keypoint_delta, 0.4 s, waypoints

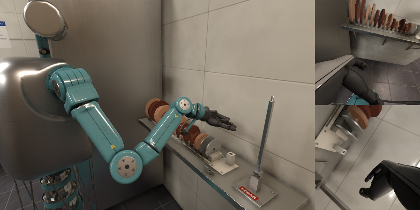R 285 285 584, 83 31 -47, 45 12 88, 11, tips 15 28 124, 15 66 125, 6 43 74. L -373 452 837, 32 65 -69, -59 -44 -68, 96, tips 15 12 123, 21 -106 124, 4 -106 125. Base. Camera 509, -1 31 95, 100 2 0

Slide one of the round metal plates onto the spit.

R472492493522528563503527560t500500500i500500500m500500501 L500500500
